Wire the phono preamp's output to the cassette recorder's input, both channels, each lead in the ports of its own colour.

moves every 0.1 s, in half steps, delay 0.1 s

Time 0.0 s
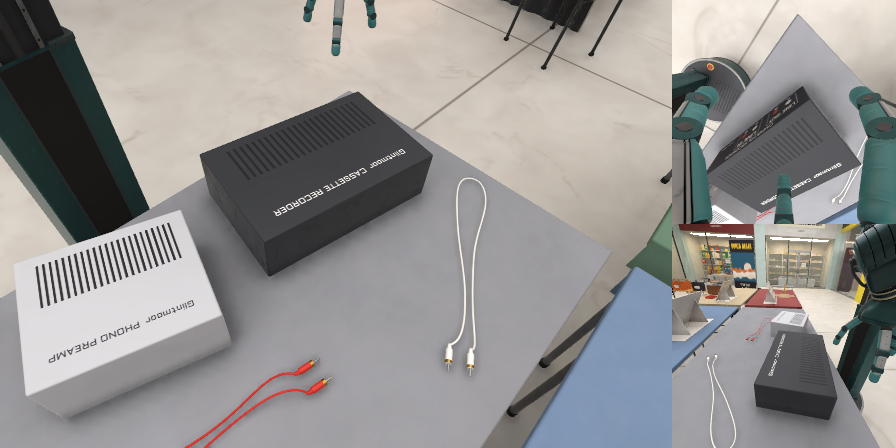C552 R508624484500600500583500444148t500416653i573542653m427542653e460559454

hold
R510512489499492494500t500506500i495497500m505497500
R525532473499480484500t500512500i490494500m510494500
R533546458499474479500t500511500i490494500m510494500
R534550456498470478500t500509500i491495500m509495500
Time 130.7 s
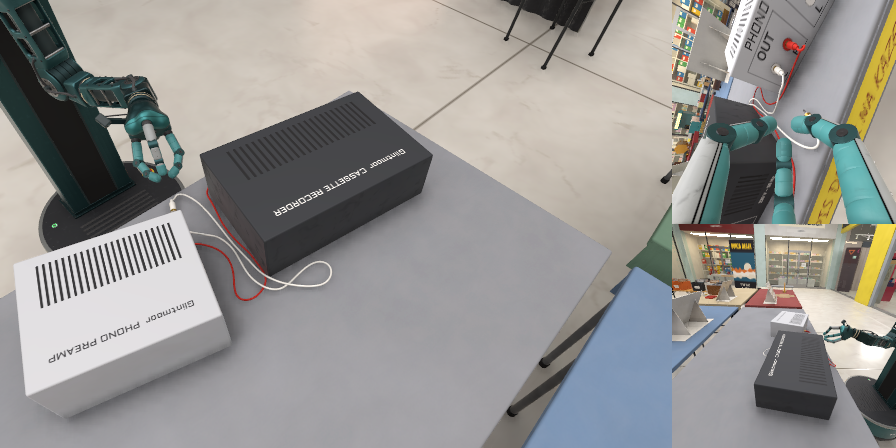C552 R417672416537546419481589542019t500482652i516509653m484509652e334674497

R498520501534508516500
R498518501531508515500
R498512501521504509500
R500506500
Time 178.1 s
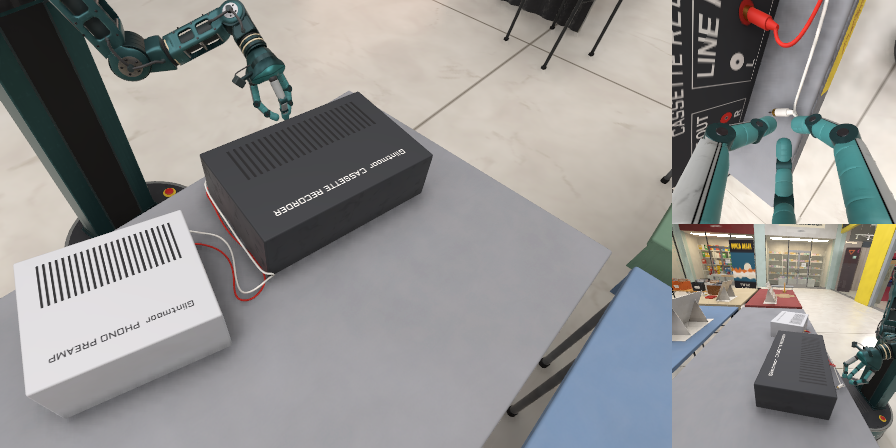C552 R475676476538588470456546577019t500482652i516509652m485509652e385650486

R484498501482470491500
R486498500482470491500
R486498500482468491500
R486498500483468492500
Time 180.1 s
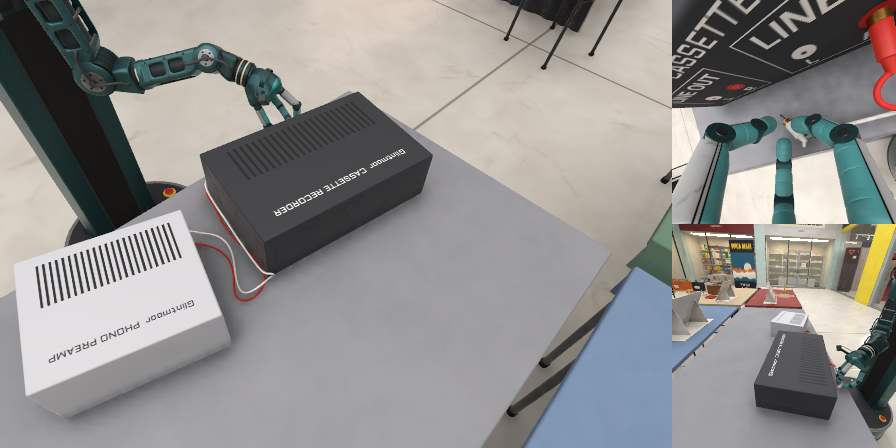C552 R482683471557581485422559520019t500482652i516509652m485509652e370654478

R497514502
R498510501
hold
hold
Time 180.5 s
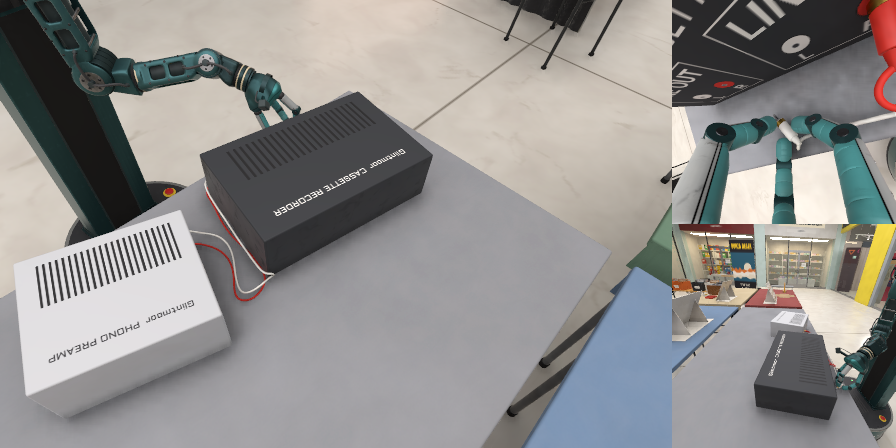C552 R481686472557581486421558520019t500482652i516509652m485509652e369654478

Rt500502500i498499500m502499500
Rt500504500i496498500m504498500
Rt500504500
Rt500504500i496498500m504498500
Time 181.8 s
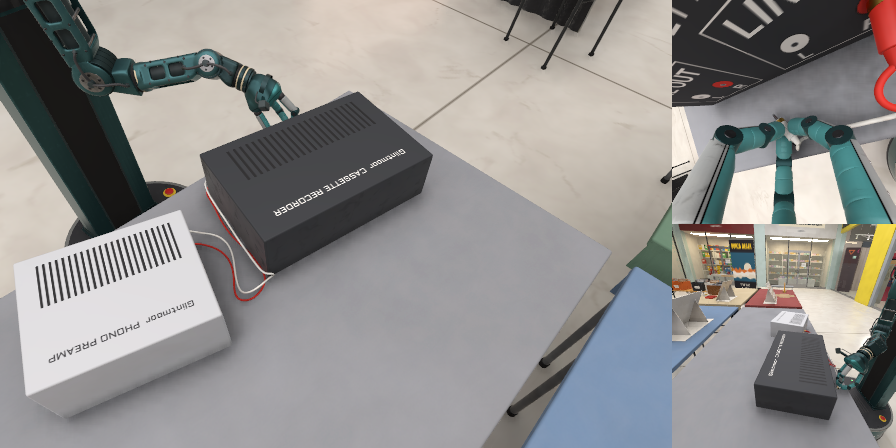C552 R481686472557581486421558520007t500492649i512507652m488507652e369654478

hold
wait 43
R500496500
R499492498
R497484499
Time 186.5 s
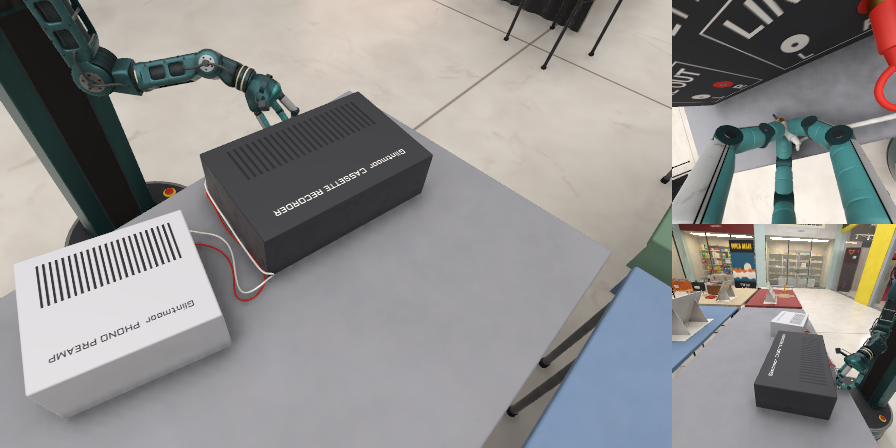C552 R481686472557581485421558520007t500492649i512507652m488507652e369654478

R496478498
R491468494
R487462492
R491472494
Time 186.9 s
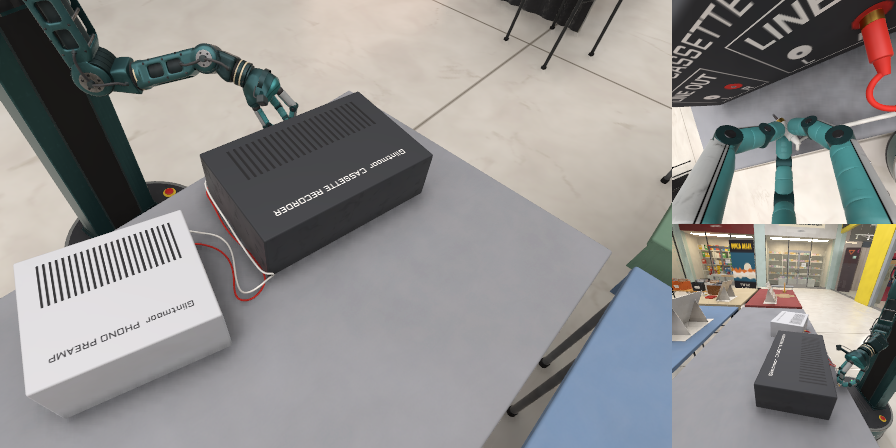C552 R480681471557581486422559520007t500492649i512507652m488507652e368654478

hold
hold
hold
hold
hold
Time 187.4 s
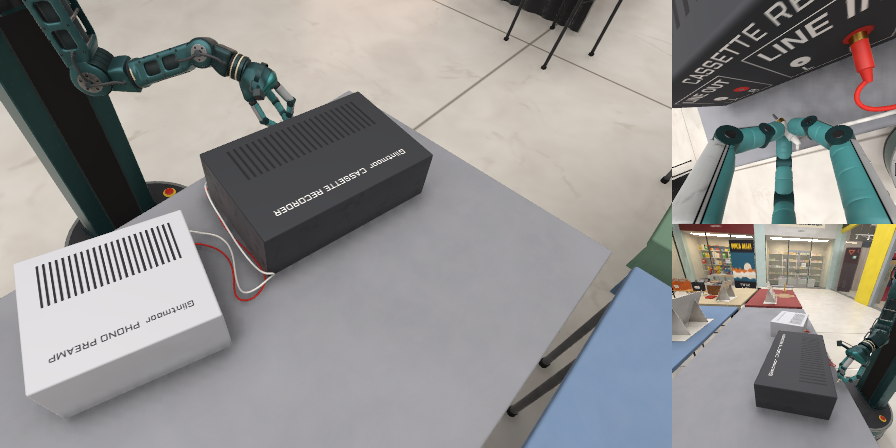C552 R479678470557581485421558520007t500492649i512507652m488507652e368654478

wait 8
R494494499496514501500
R489490498492526503500
R486486497491532501500
R486488497490534500500
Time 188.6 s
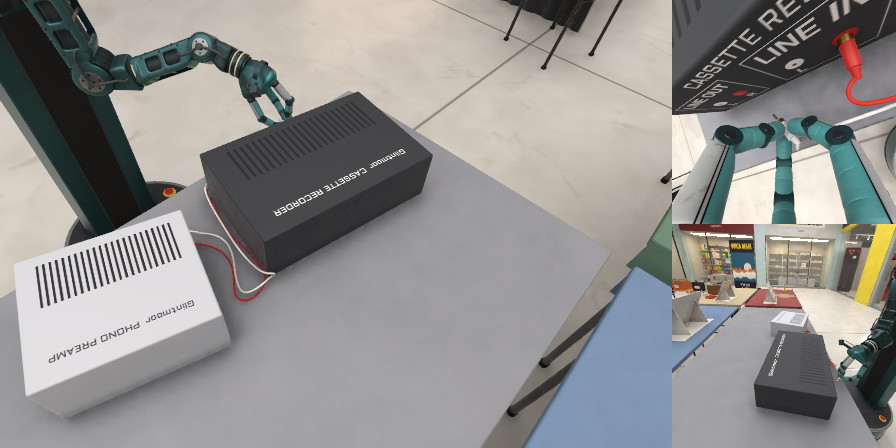C552 R478677470554581478423559526007t500492649i512507652m488507652e369654478

R486490497489534498500
R487490499489532498500
R486492497489532495500
R486494497489532495500
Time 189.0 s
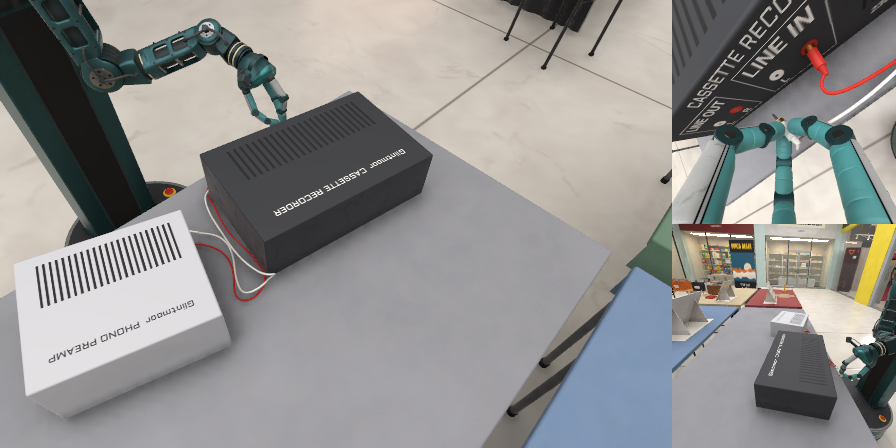C552 R474675469548578460432562539007t500492649i512507652m488507652e372653481

R488496496489534495500
R491498494489532495500
R500510486491526497500
R508522480493518497500
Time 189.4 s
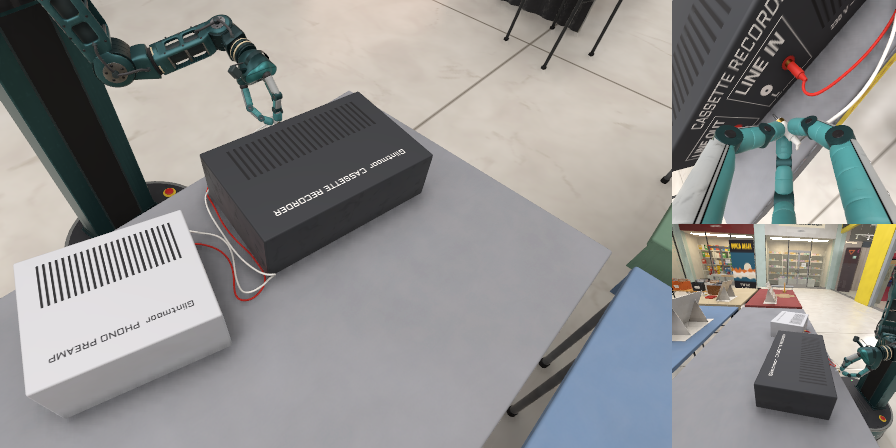C552 R472673467540572444446568549007t500492649i512507652m488507652e378652485

R509516484
R503506493
R499500498500500500500
hold
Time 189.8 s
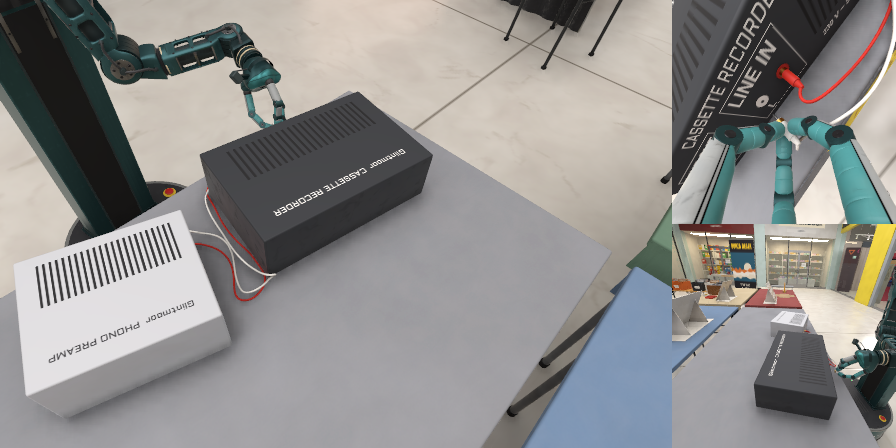C552 R473676464536570438450570551007t500492649i512507652m488507652e381651486

R500500500
hold
hold
hold
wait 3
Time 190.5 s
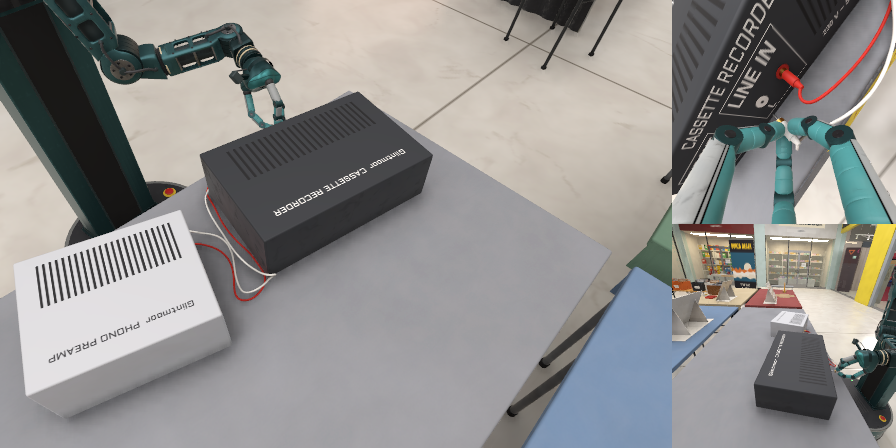C552 R473676464536570438450570551007t500492649i512507652m488507652e381651486

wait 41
R506500491
R512500482
R517500479500502500500
R515500480
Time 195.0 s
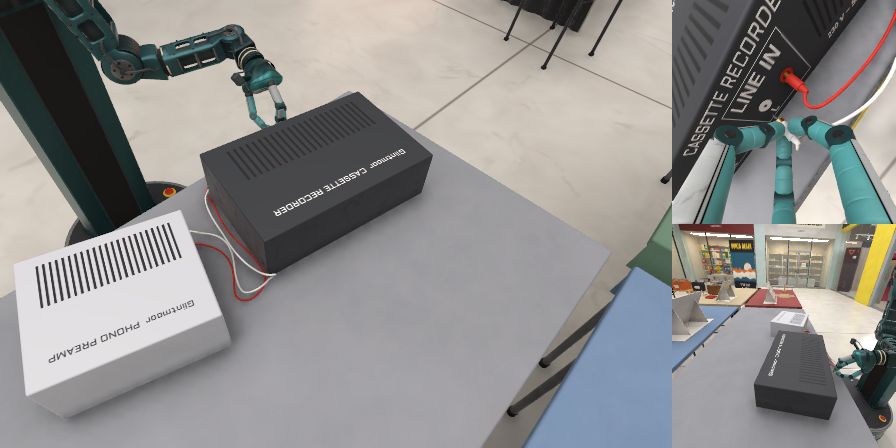C552 R475676461536570438451570551007t500492649i512507652m488507652e383650485

R508498487
hold
hold
R500500500
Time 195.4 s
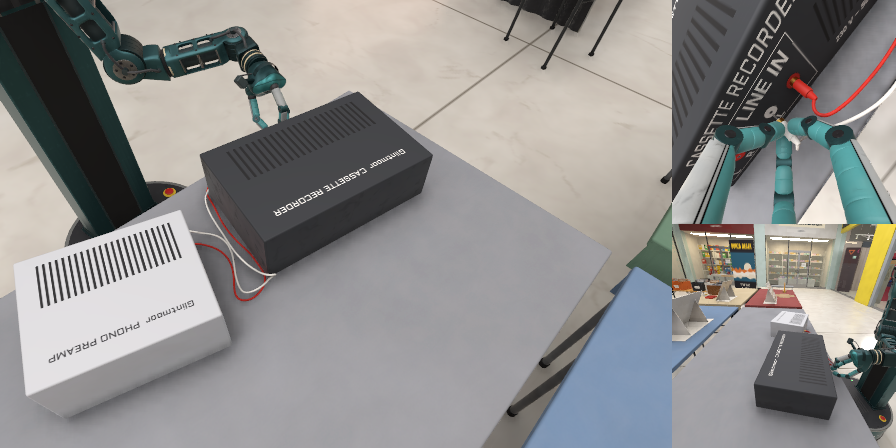C552 R476676460535570438451570551007t500492649i512507652m488507652e384650485

hold
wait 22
R502498499
R502498496
R504498495
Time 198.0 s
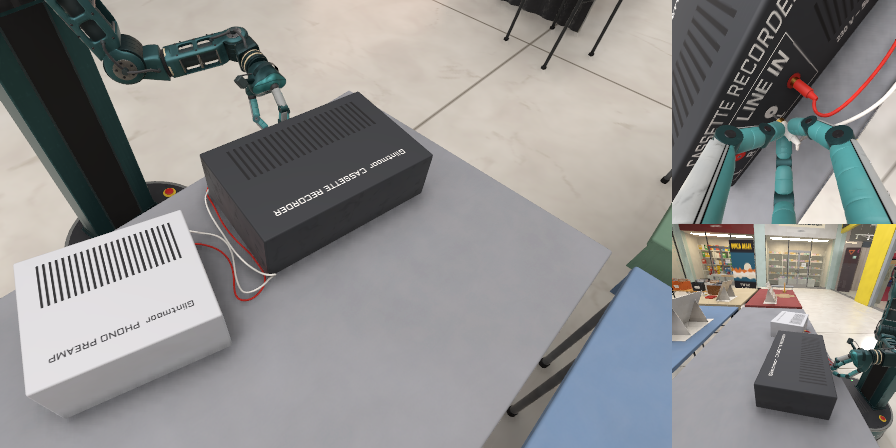C552 R476676459535570438451570551007t500492649i512507652m488507652e384650485

R506500494
R506500494
R503500493
hold
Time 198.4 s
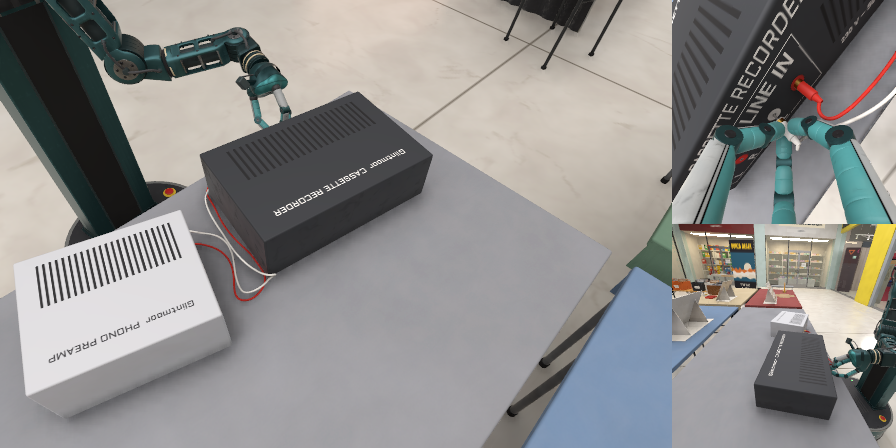C552 R477676458535570438451570551007t500492649i512507652m488507652e385650485

R502500496
hold
hold
hold
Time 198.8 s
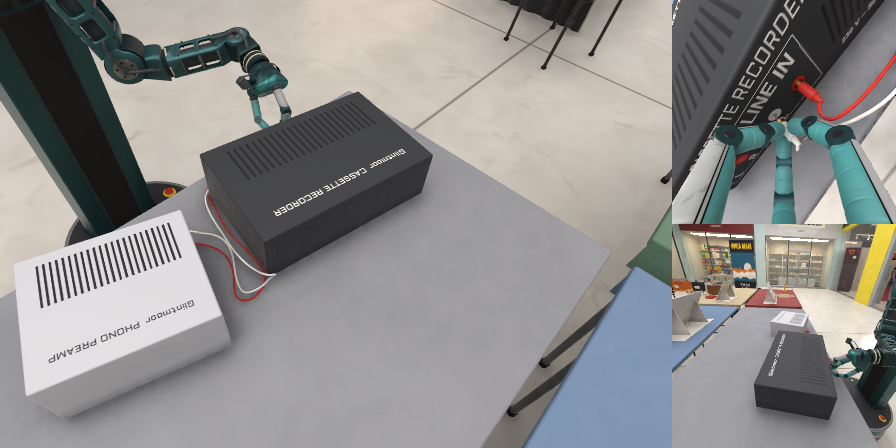C552 R477676458535570438451570551007t500492649i512507652m488507652e385650485

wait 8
Rt500503499i488493493m513493493
R502500496t500513492i476486482m524486482
Rt500522484i465480468m535480468
R502500496t500519485i463479465m537479465
R504500495t500515489i464480467m535480467
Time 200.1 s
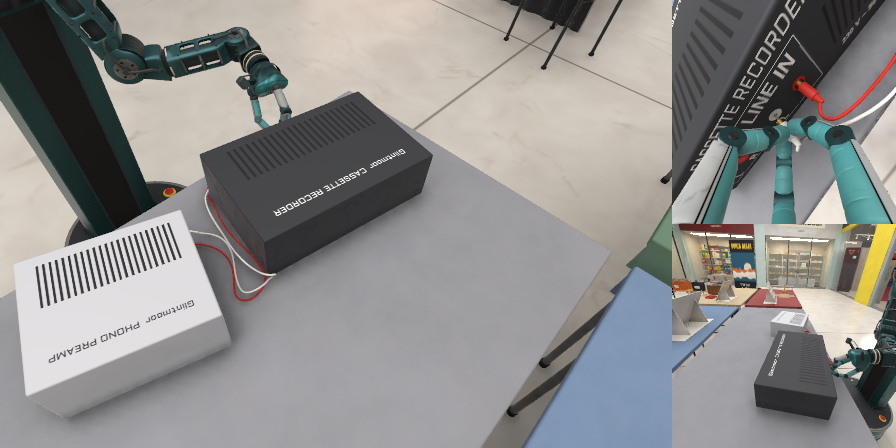C552 R477676458535570438451570551000t500500644i510506650m490506650e385650485

R504500492
R507500488t500513490m535480468
R510502486
R512502482
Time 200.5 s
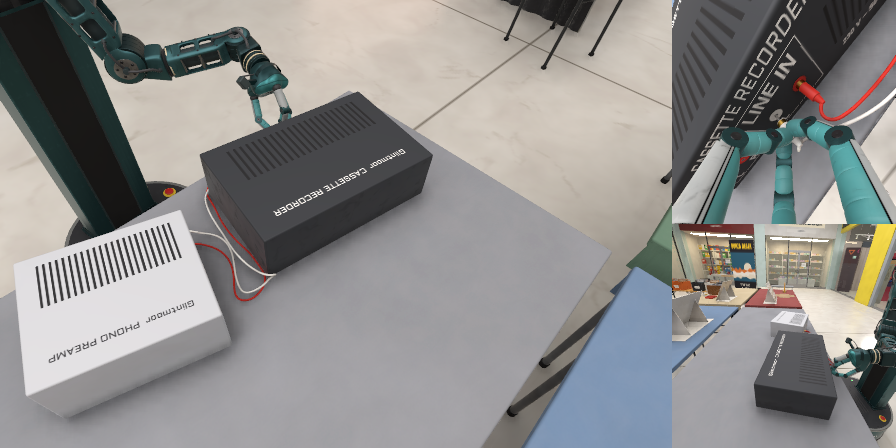C552 R478675458535570438451570552000t500502644i510506650m490506650e385650485

R513502479
R514502478497500499500
R517502474m535480467
R514502474
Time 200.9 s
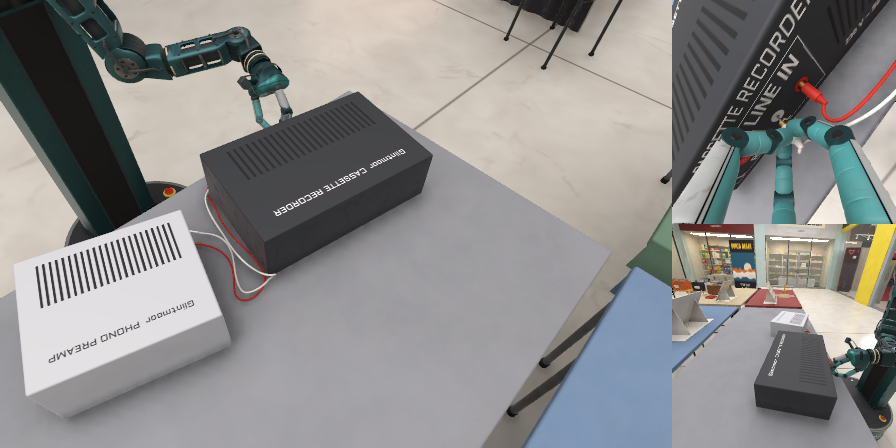C552 R478675458535570438450570551000t500502644i510506650m490506650e386649485

hold
hold
hold
R510500486
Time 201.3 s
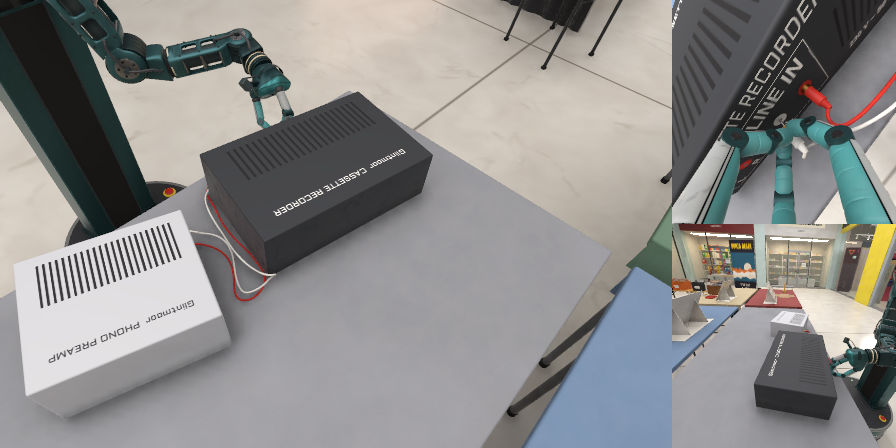C552 R479676456535570438450570551000t500502644i510506650m490506650e386649484

hold
R507502488
R504502492
R501502494
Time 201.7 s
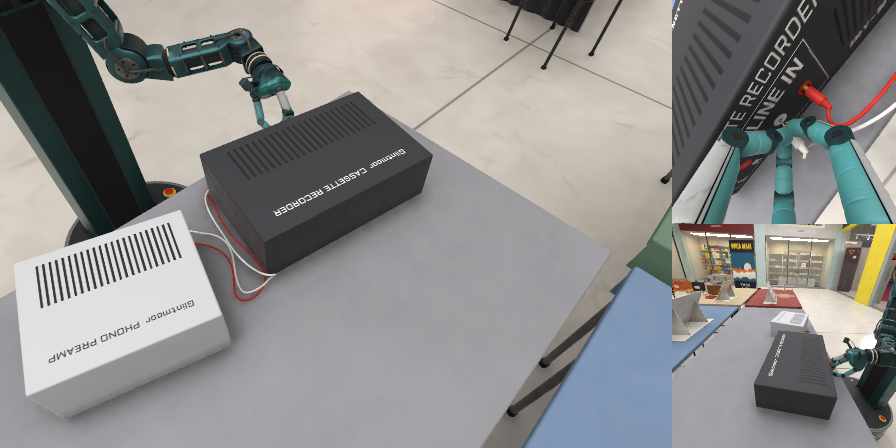C552 R479676456535570438450570551000t500502644i510506650m490506650e386649484

R499500496
hold
hold
R499502498
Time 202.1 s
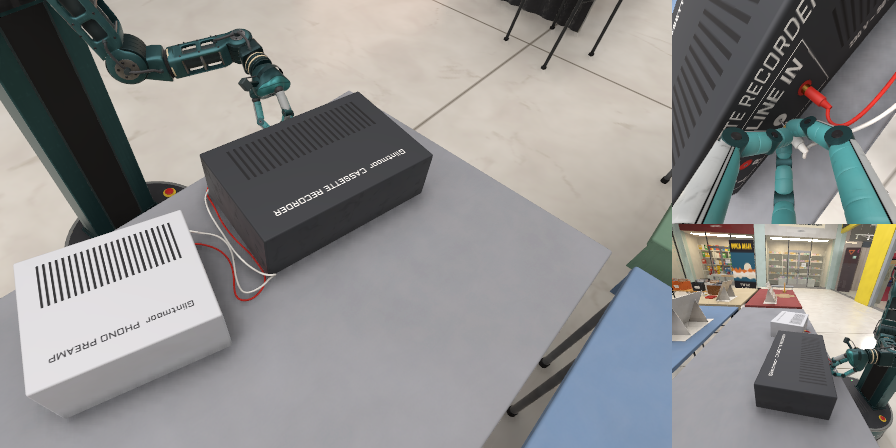C552 R479676456535570438451570551000t500502644i510506650m490506650e386650484

R498502501
R498504501
R500504500
hold
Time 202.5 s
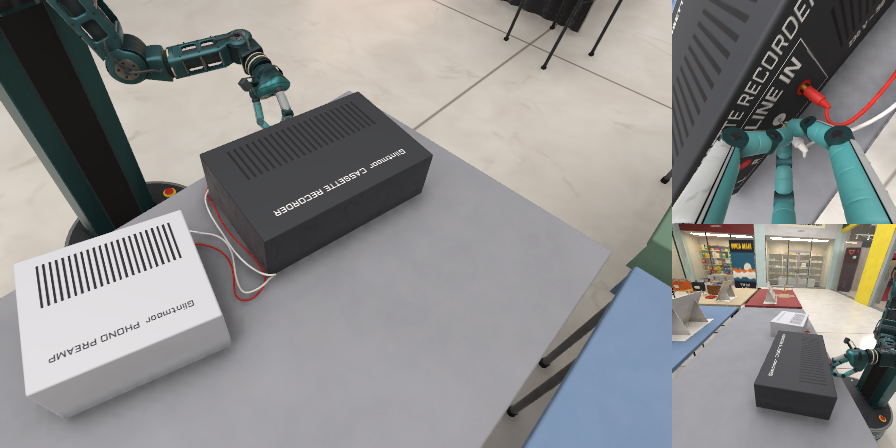C552 R479676456535570437451571551000t500502644i510506651m490506650e386650484

hold
R500502500
R502502499
R503500498
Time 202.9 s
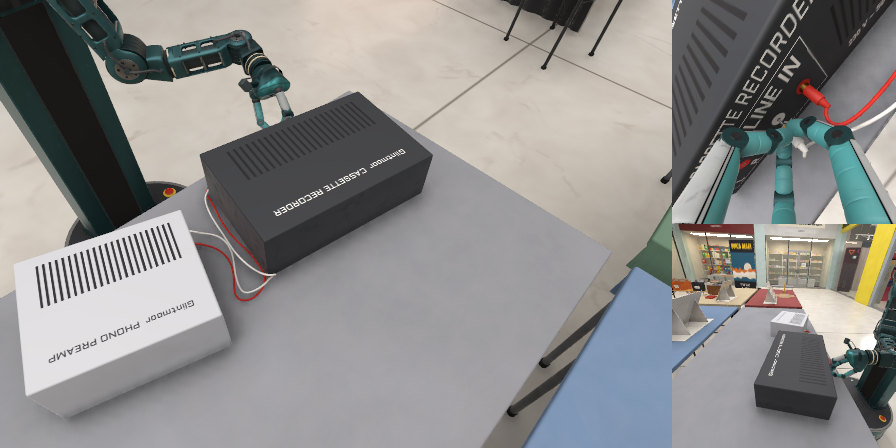C552 R479676457535570437451571551000t500502644i510506651m490506650e386650485

R504500495
R503500493
R506500494
hold
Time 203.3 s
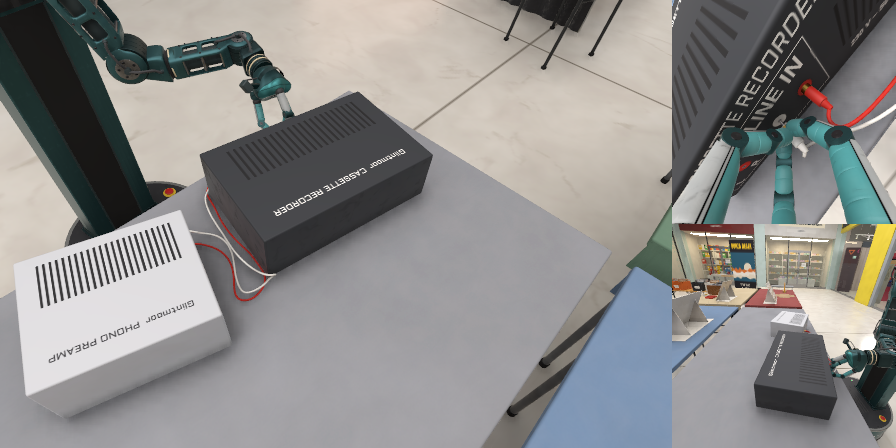C552 R479677456535570437451571551000t500502644i510506651m490506650e386649484

hold
hold
R502498496
hold
R504498495
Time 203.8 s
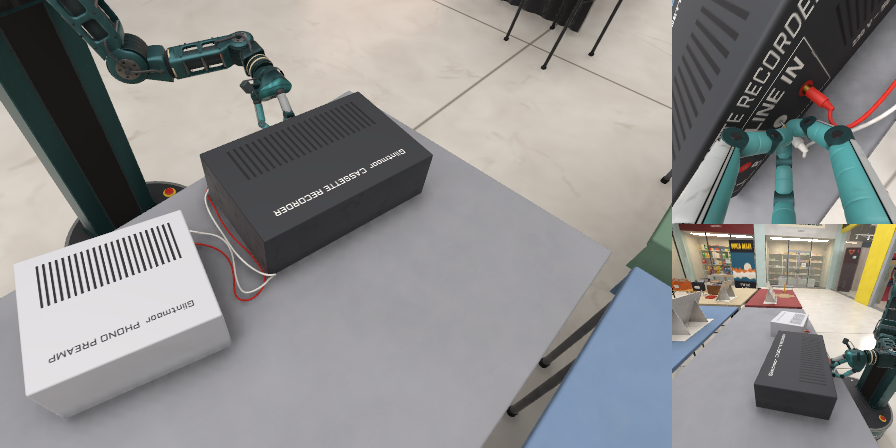C552 R480677456535570437451571551000t500502644i510506651m490506650e387649484

R506498494
hold
hold
hold
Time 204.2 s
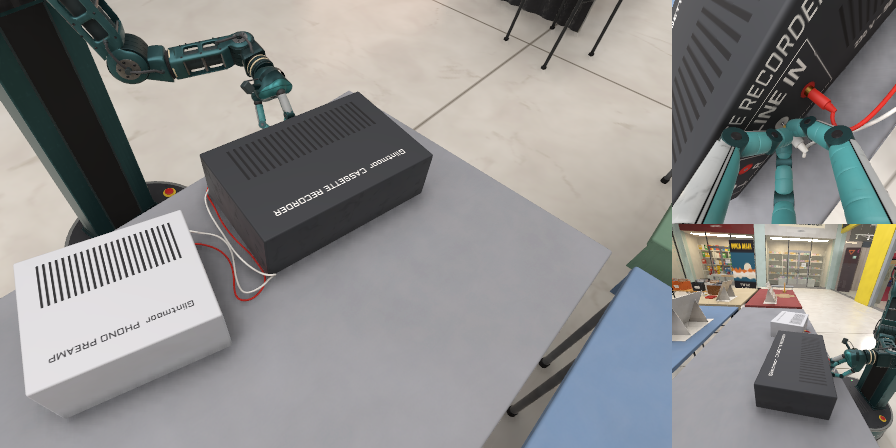C552 R480676455535570438451570551000t500502644i510506651m490506650e387649484

Rt500509493i469482474m530483474
R500498500t500505497i478487485m522488485
Rt500502499i492495496m508495496
Rt500500499i501500500m499500500
R496500505t500499500
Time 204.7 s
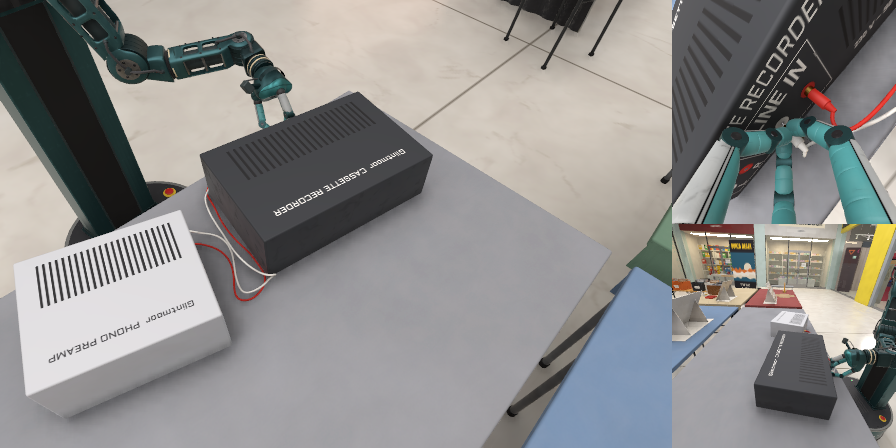C552 R480676455535570437451571551000t500501645i510506651m490506651e387649484

R491500511t500501499i499499499m501499499
R488502515t500500499i499500499m501500499
R488502515t500496502i501500500m500500499
Rt500490505m499501501
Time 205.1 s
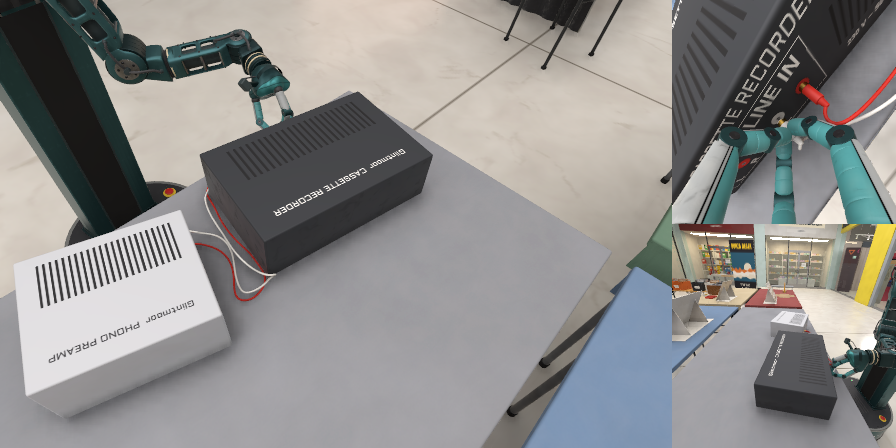C552 R478676457535569437451571551001t500500644i512507651m488507651e386650485

R498500504t500488506i502501501m498501501
hold
Rt500496502
Rt500498501
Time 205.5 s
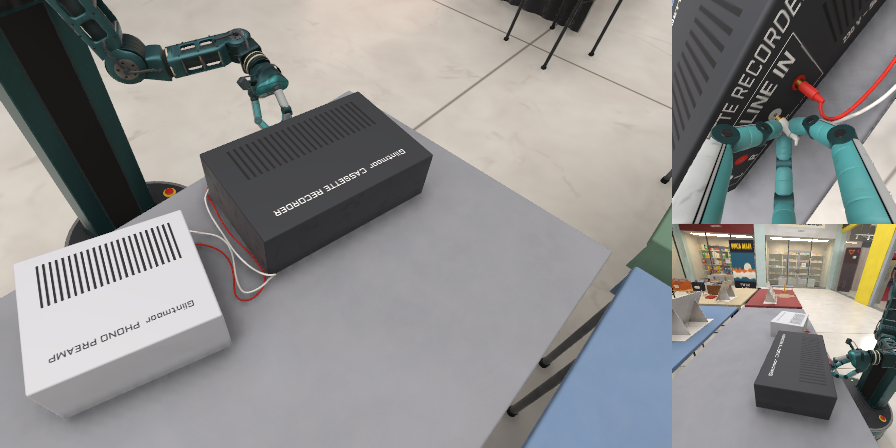C552 R478676458535570437451571551012t500488650i513508652m487508652e385650485

R498500501t500497502
R497502502t500497502
R496504505t500497502m499501501
Ri501501501
R497502502
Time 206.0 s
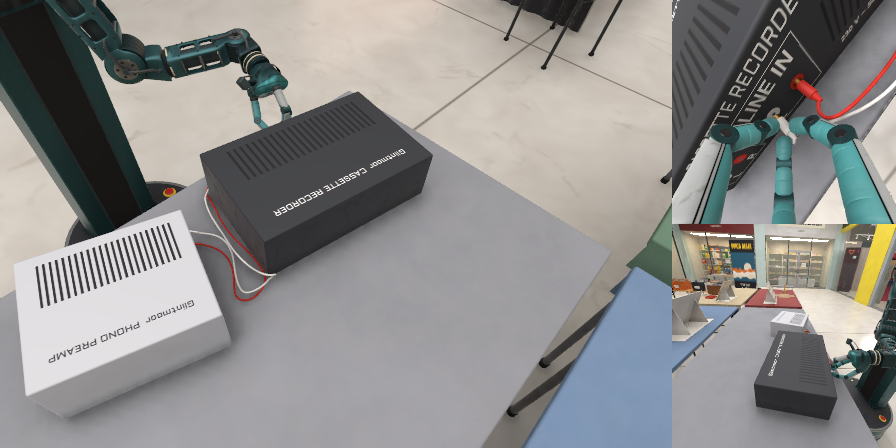C552 R477677459535570437451571551014t500485652i513508652m486508652e385650485

Rt500499500
R500500500t500505500i495497500m505497500
hold
Rt500501499i498499499m502499499
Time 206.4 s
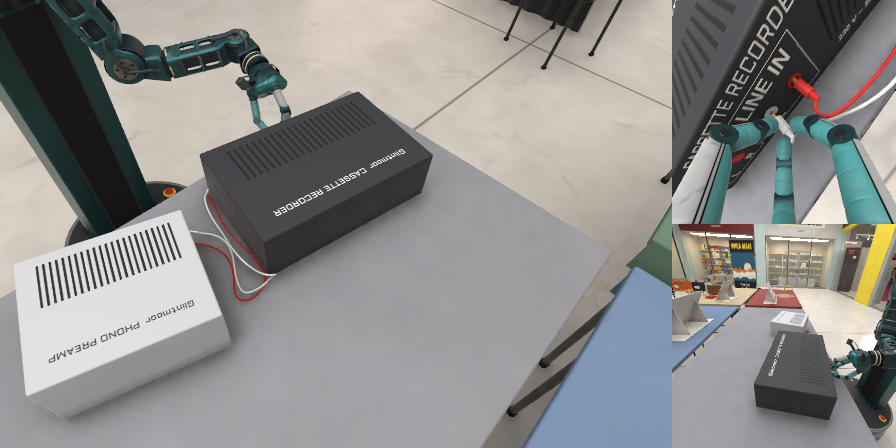C552 R477677459535570437451571551015t500485653i514508653m486508653e385650485

Rt500504498i493496497m506496497
Rt500506497i491495495m509495495
hold
R500498500
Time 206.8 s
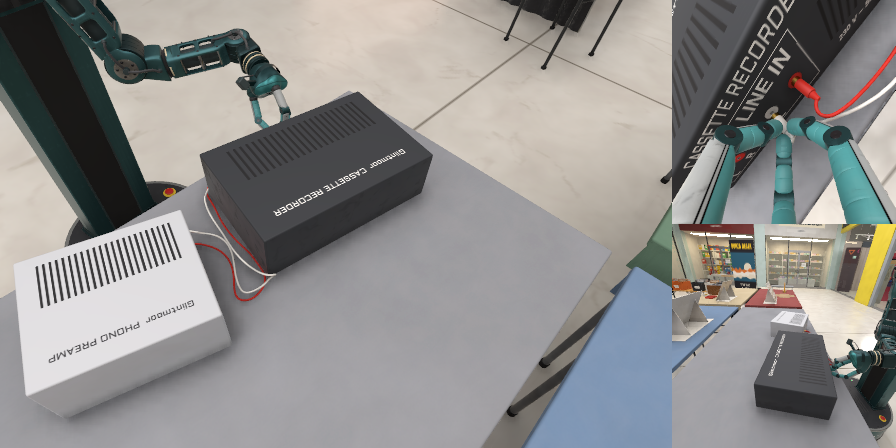C552 R477677459535570437451571551005t500491651i511506652m490506652e385650485

R499494498
Rt500501500
hold
hold
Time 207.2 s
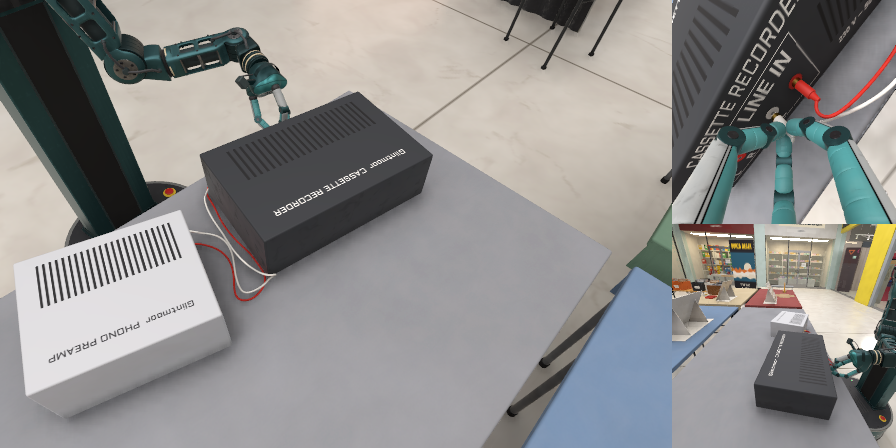C552 R477676459535570437451571551003t500493650i510506652m490506652e384650485

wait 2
R502498496
R504498495
R506498494
R506500491
R508500487
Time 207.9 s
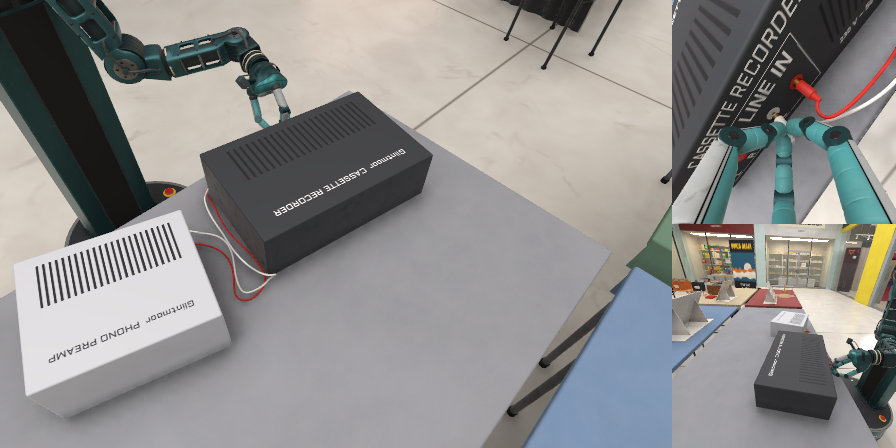C552 R477676459535570438451570551003t500494650i510506652m490506652e385650485

R510500486
R512500485m507496497
R510500483
R509502482
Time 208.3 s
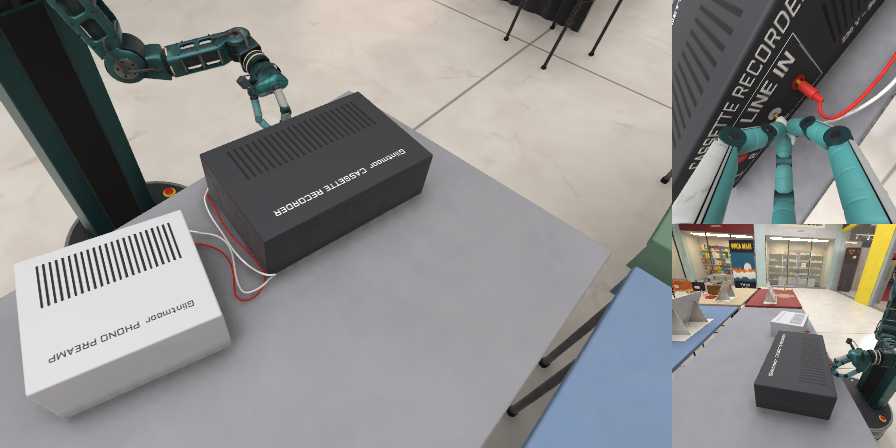C552 R478676458535570438451571551003t500494650i510506652m490506652e385650485

Ri492495496
R501502497t500502499i491495496m509495495
Ri490494495m510494494
Rt500503498i489494494m511493493
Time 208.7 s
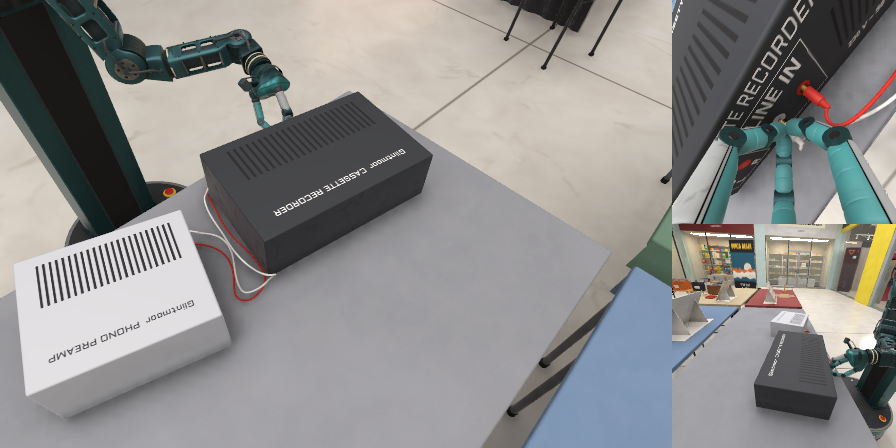C552 R479676456535570437451571551003t500494650i510506652m490506652e386650484

Rt500504498i488493493m512493493
Rt500504498i487492492m513492492
Rt500505497i486492491m515492491
Rt500505497i485491490m516491490
Ri485491491m515491491
Rt500499500i490495494m510494494
Rt500492502i499499498m502499498
Rt500489503i503502500m497502500
